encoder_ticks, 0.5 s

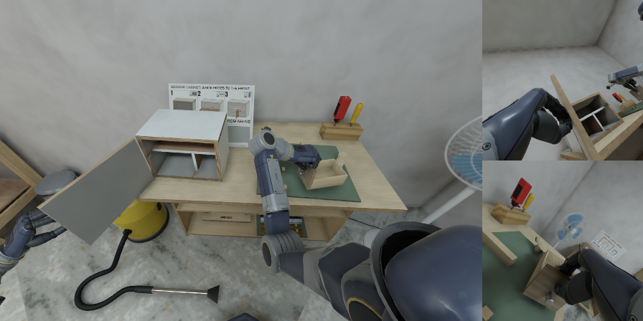R joints -4 38 13 81 -74 -104 66, 481 -429 118, -8 -42 -91, -17 -89 42, 9, tips 15 33 124, 24 57 126, 6 58 125, -10 41 58, -21 40 53. L joints 56 66 -118 25 30 103 59, 536 339 114, 41 -86 -29, -14 26 -96, 8, tips 19 -35 124, 20 -55 125, 3 -59 127, -12 -50 122, -28 -52 109. Torso joints 581. Base. Head -20 43. Camera 112 -28 598, 69 -25 -68, -34 -94 0
1999,2478,2192,2966,1206,870,2799,9,15,33,124,24,57,126,6,58,125,-10,41,58,-21,40,53,2684,2797,710,2334,2388,3225,2724,8,19,-35,124,20,-55,125,3,-59,127,-12,-50,122,-28,-52,109,581,0,0,2048,1821,2536

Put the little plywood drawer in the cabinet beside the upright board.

1853,2342,2104,3213,1277,875,2657,0,16,49,119,22,48,123,5,51,122,-11,43,56,-22,42,51,2677,2795,711,2327,2387,3226,2720,0,10,-45,120,20,-49,123,5,-51,123,-12,-50,122,-28,-52,109,581,0,0,2048,1821,2536
